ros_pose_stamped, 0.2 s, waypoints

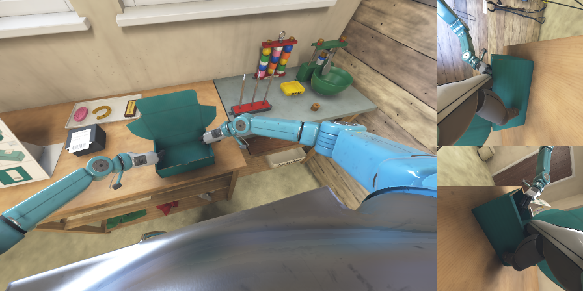R 500 -79 30, 45 13 -88, -4 99 13, 4, tips 16 42 121, 21 60 123, 4 61 124. L 484 157 35, 65 -19 -73, 17 98 -10, 3, tips 15 -38 123, 23 -57 125, 5 -56 125. Base. Head -15 57. Camera 102 -19 609, 52 -14 -84, -27 -96 0
right_pose: {position: {x: 0.4996, y: -0.0786, z: 0.0298}, orientation: {x: -0.002, y: 0.970, z: 0.067, w: 0.232}}
right_gripper: {position: 0.0039}
right_thumb: {thumb_x: 0.0157, thumb_y: 0.0418, thumb_z: 0.1213}
right_index: {index_x: 0.0206, index_y: 0.0601, index_z: 0.1234}
right_middle: {middle_x: 0.0038, middle_y: 0.0613, middle_z: 0.1240}
left_pose: {position: {x: 0.4844, y: 0.1570, z: 0.0354}, orientation: {x: 0.064, y: 0.929, z: -0.076, w: 0.357}}
left_gripper: {position: 0.0032}
left_thumb: {thumb_x: 0.0152, thumb_y: -0.0384, thumb_z: 0.1228}
left_index: {index_x: 0.0227, index_y: -0.0569, index_z: 0.1250}
left_middle: {middle_x: 0.0046, middle_y: -0.0562, middle_z: 0.1250}
base: {forward: 0.0000, left: 0.0000, turn_left: 0.000}
head: {pan: -0.270, tilt: 0.998}

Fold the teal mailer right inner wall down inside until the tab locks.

right_pose: {position: {x: 0.5017, y: -0.0766, z: 0.0337}, orientation: {x: -0.005, y: 0.956, z: 0.069, w: 0.285}}
right_gripper: {position: 0.0000}
right_thumb: {thumb_x: 0.0177, thumb_y: 0.0558, thumb_z: 0.1153}
right_index: {index_x: 0.0206, index_y: 0.0531, index_z: 0.1214}
right_middle: {middle_x: 0.0048, middle_y: 0.0553, middle_z: 0.1220}
left_pose: {position: {x: 0.4821, y: 0.1569, z: 0.0271}, orientation: {x: 0.068, y: 0.930, z: -0.075, w: 0.353}}
left_gripper: {position: 0.0000}
left_thumb: {thumb_x: 0.0179, thumb_y: -0.0633, thumb_z: 0.1113}
left_index: {index_x: 0.0200, index_y: -0.0388, index_z: 0.1168}
left_middle: {middle_x: 0.0045, middle_y: -0.0467, middle_z: 0.1208}
base: {forward: 0.0000, left: 0.0001, turn_left: 0.000}
